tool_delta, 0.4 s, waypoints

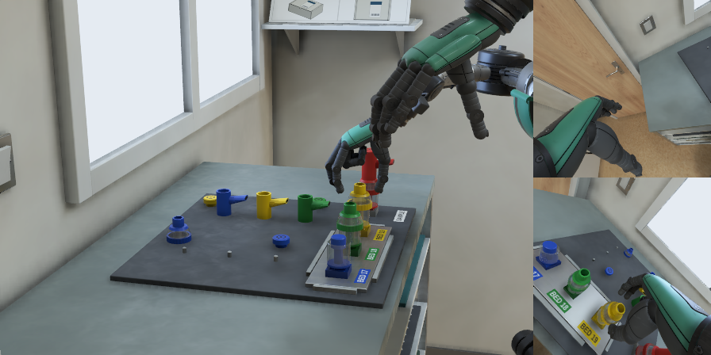R 163 442 1461, -4 100 -2, -100 -3 2, 56, tips 15 11 124, 23 82 126, 6 82 125, -10 41 62, -22 40 57. L 184 216 926, 1 100 0, 99 -1 11, 96, tips 15 12 123, 21 -106 124, 4 -106 125, -13 -107 122, -28 -104 102. Base. Camera 553, 0 28 96, 100 2 0

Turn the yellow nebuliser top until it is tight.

R499498522505498450497t500503500i500498500m500497500r500500503l501499503 L500500500 B500500500
